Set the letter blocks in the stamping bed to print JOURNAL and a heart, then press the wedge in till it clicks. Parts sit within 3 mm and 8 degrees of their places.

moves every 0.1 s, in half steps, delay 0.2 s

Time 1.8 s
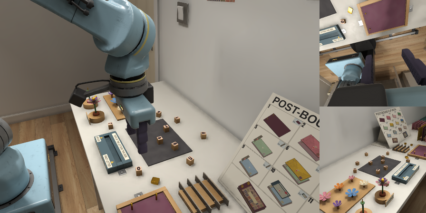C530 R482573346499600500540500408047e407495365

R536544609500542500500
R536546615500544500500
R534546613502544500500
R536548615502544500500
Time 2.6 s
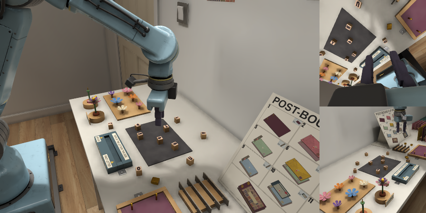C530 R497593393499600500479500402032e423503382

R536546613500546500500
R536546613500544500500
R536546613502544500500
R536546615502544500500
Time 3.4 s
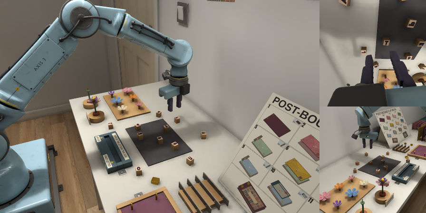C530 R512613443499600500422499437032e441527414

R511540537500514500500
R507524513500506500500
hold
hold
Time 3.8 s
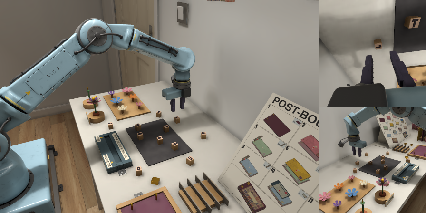C530 R516623456500600500412499452032e445542425

R500500498
hold
R500504498
R498514498
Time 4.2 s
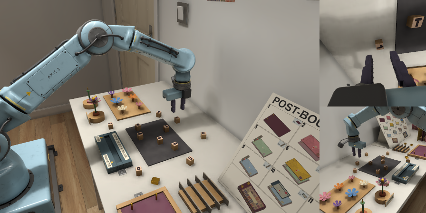C530 R516624456500600500412500452032e446543425

R496526498
R494540499502502500500
R494544499
R496538496
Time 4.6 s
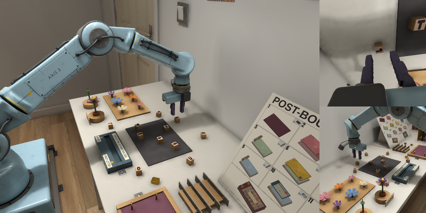C530 R516628455500600500412500452032e446543426

R496526498
R498514498
hold
hold
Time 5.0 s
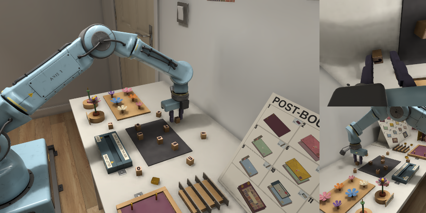C530 R514635455500600501412500453032e447546426

R500498500500500500481
hold
hold
hold
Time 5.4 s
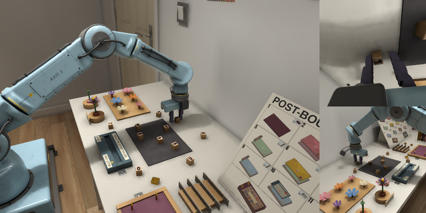C530 R514636455500600501412500453029e447546427

hold
hold
R500500500500500500494
R500492500
R500476500
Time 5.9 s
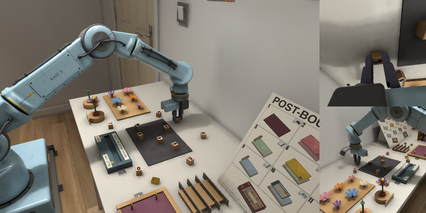C530 R514635455500600501412500453017e447546427

R493458491
R480444476498500502500
R462448453
R441468429498502504500
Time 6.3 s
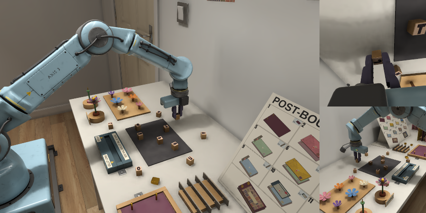C530 R513629453500600500412500453017e446543426

R430488414497502506500
R426496410497502506500
R426500410497502506500
R426502408497500506500
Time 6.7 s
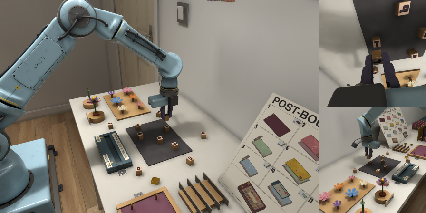C530 R500623437497600499411497454017e437527419

R425502406497500506500
R427502406497502506500
R428502410497502506500
R428502410497502506500
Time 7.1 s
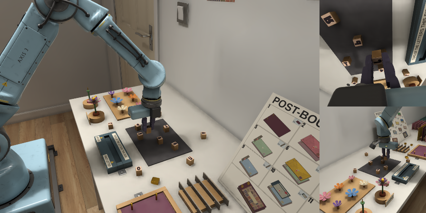C530 R484623417493600497411492455017e430516409

R430504414496502504500
R435508420496500504500
R450514440498500504500
R471518462
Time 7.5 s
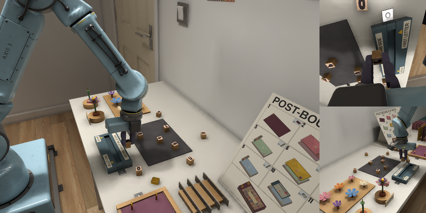C530 R468623398489599495411488456017e424508400

R488516483498500502500
R495508494
hold
hold
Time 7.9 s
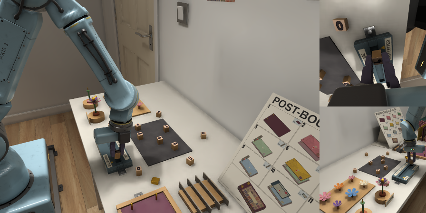C530 R462626391487599494411486456017e424506396

hold
R502502502498502500500
R502504504498504500500
R502510502
R500514500
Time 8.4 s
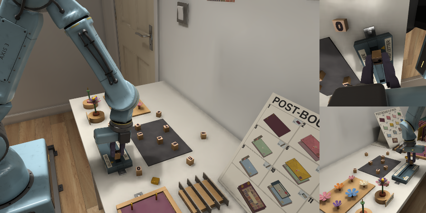C530 R462627391487599494411486457017e424507396

R502514500
R504510502
R504508500502500496500
R502506498503500492500
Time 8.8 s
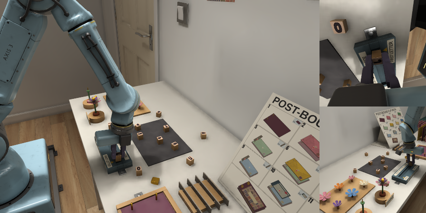C530 R463629391487599493410486458017e426508398

R502506498507500485500
R500508498509500483500
R502506498505500488500
R502504498501500494500
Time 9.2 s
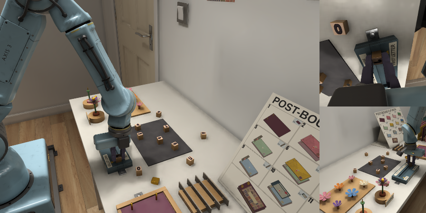C530 R463631391495600497410494457017e426508396

R502502498502500498500
hold
hold
R500500500500500500515
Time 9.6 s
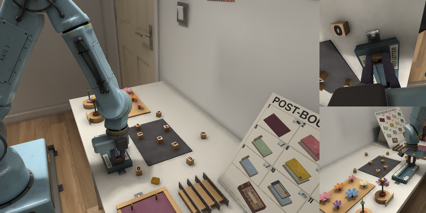C530 R463632390499600499410499457017e426507393

R502500500
hold
hold
hold
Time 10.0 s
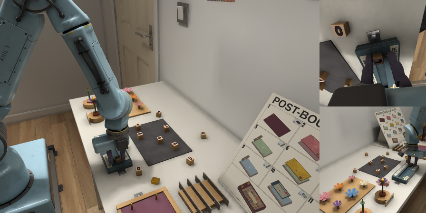C530 R463632390499600500410499457032e427507393

R500500502
R502496502
R502484502
R500472500500498500500
R504462498498488500500
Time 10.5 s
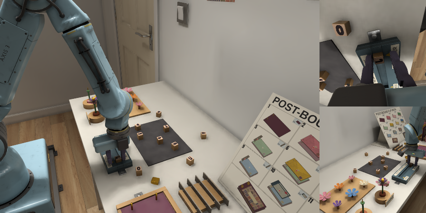C530 R463631391499600499410499457032e427507393

R510458495500476500500
R517468490500452500500
R525484486500432498500
R531494487500422498500
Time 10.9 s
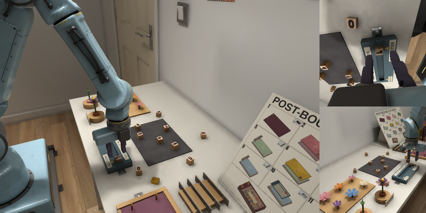C530 R465623390499600499417499445032e420503391

R531498485500418500500
R531500485500418500500
R529502485500420500500
R527506488500426500500
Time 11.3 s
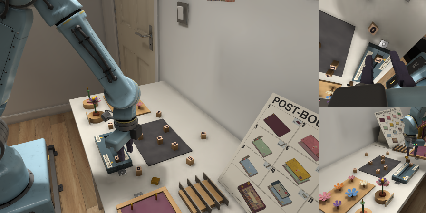C530 R472622387500600500462500407032e423503384

R525512490500436500500
R515518493500456500500
R508522495500476498500
R504514500500492498500
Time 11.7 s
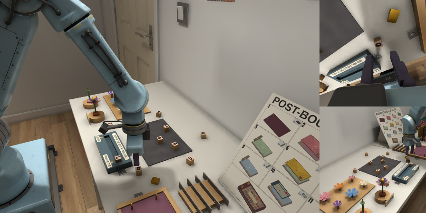C530 R477623385500600500509500400032e429505379

hold
hold
hold
R500510498
R500520498
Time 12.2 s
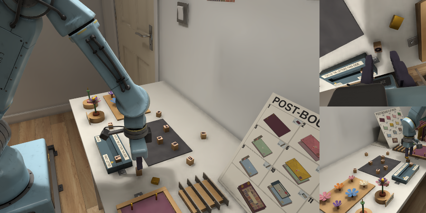C530 R478626384500600500520500402032e431507378

R500528498
R498534498
R500532498498500502500
R502522498
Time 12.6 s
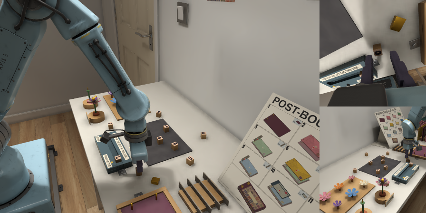C530 R478629384500600500520500402032e434508378

R500510498
hold
hold
hold
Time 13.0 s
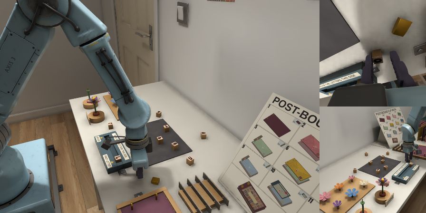C530 R478635383499600499520500402032e438511379

R500500500500500500481
hold
hold
hold
hold
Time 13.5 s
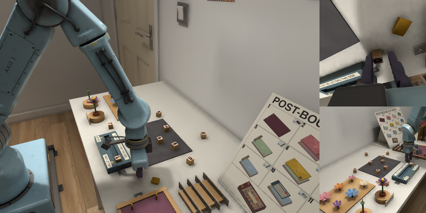C530 R478635383499600499520500402024e438511379

hold
R500492500500500500494
R500478500
R496462502500506498500
R493446507498518498500
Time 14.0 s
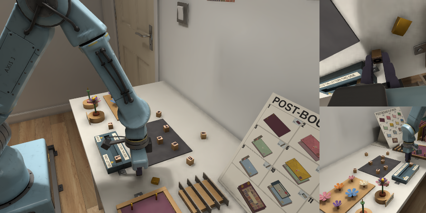C530 R478634383499600499520500402017e438511379

R483446512496536500500
R474464518494558501500
R466484523494574503500
R464496525492580503500
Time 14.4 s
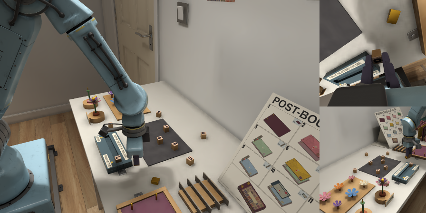C530 R476624385500600498506498400017e429505381

R464500525492582503500
R462500527494580505500
R464502525495576507500
R466506523495572507500
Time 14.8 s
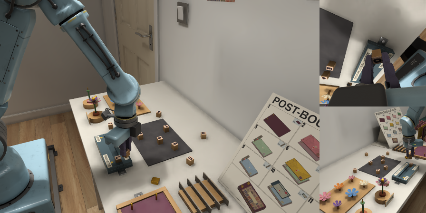C530 R468622390496600493449492414017e422504390

R474512518496556504500
R485516509498534504500
R492512505500516502500
R498506502
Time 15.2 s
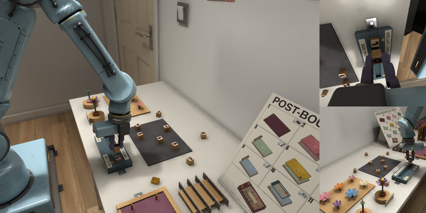C530 R461623395489599493414487451017e420505397

hold
hold
hold
R500508500
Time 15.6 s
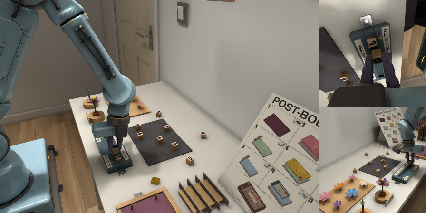C530 R460625395487599494410486458017e421506398

R502516502500498502500
R502518502
R502516500
R502512500
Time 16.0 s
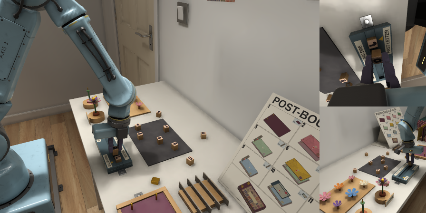C530 R460626396487599494411485457017e422507399

R504510502
R504508500502500496500
R502506498505500490500
R500506496507500485500
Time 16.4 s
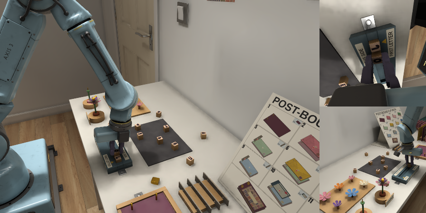C530 R461629396486599494411485457017e425508400

R500508496507500483500
R500506498505500488500
R500504498503500494500
hold
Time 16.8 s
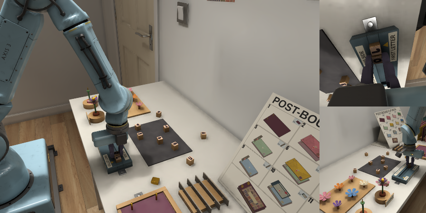C530 R461631395496600498410496457017e424507397

hold
hold
hold
hold
hold
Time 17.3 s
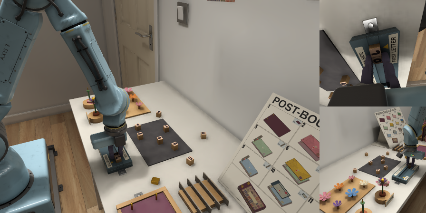C530 R461631395499600499410499457017e425507395

R500500500500500500515
R502500500
hold
hold
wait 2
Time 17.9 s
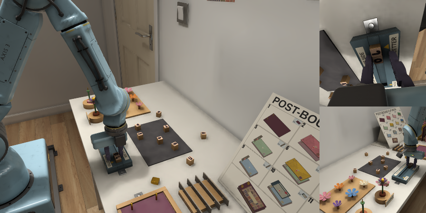C530 R461631395499600499410499457032e425507395

R500500502
R502498502
R502490502
R500474500
R506462499500494500500
R522458498500480500500
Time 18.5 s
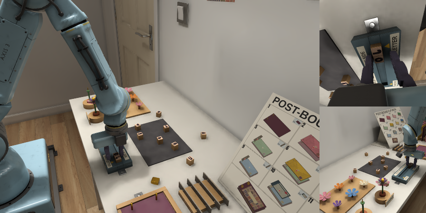C530 R461631395499600499410499457032e424506395

R546468500500458500500
R572482500500436500500
R588494498500420500500
R596498499500412500500
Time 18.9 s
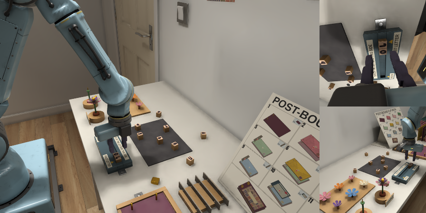C530 R467622395499600499418499442032e420504393

R598498499500410498500
R598500499500410498500
R598500499500410500500
R600500499500408500500
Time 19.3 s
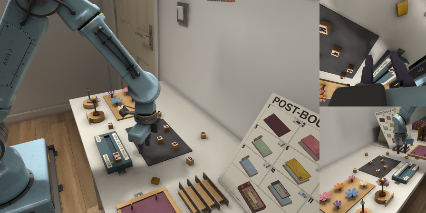C530 R487622395500600499470499405032e432509388

R592504500500414500500
R580508499500426498500
R560516501500444498500
R534524501500466500500
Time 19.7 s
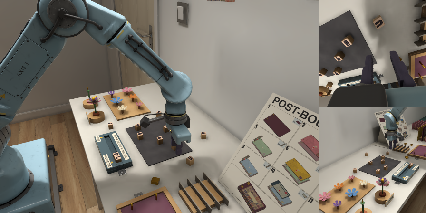C530 R508622395499600500536500407032e446518382

R516520503502484500500
R506510499
hold
hold
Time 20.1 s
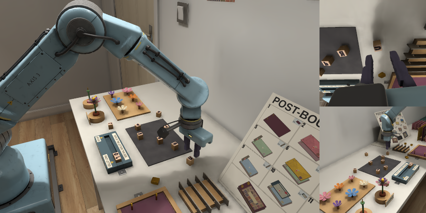C530 R518626395499600500562501422032e454525379

hold
R498508502
R498518502498502500500
R500530502
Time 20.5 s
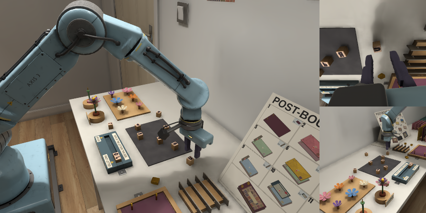C530 R518627395500600501562501422032e454525379

R502534502
R502530500
R502520498500502498500
R502510498
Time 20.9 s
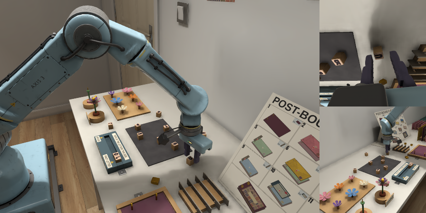C530 R518633395499600500561500421032e456528380

R500504500500500500500
hold
hold
R500500500500500500481
hold
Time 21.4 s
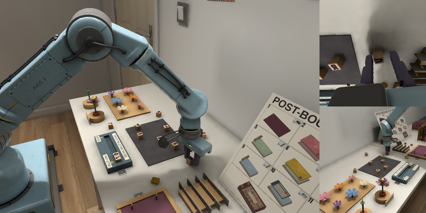C530 R518635395500600500561500421032e457530381

hold
hold
hold
hold
